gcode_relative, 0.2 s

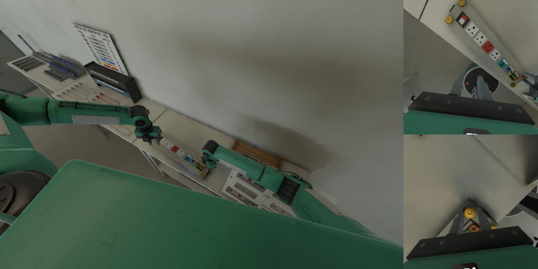R 449 54 55, 0 -1 -100, -87 -50 0, 32. L 428 360 234, 0 -1 -100, 21 -98 0, 32. Base. Head 14 55. Camera 125 20 856, 55 14 -82, 24 -97 0

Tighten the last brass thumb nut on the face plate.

T1 G91 G1 X0.4 Y-0.2 Z0.0 A-0.1 B0.5 C21.5 S38.8
